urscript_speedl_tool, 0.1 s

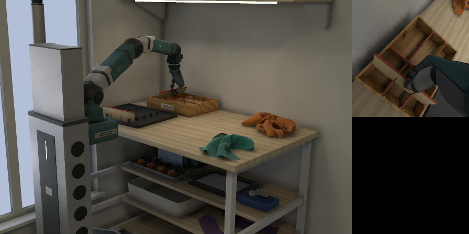R -10 492 2501, -38 78 49, 59 62 -52, 2, tips 15 37 124, 21 54 127, 4 53 125. Base. Camera 587, 0 25 97, 100 -1 0

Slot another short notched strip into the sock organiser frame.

speedl(in_tool([-0.001, -0.029, 0.021, 0.00, 0.00, 0.00]), a=5)
rq_move(248)
set_thumb([0.000, 0.000, 0.000])
set_index([0.000, 0.000, 0.000])
set_middle([0.000, 0.000, 0.000])
set_base([0.000, 0.000, 0.00])
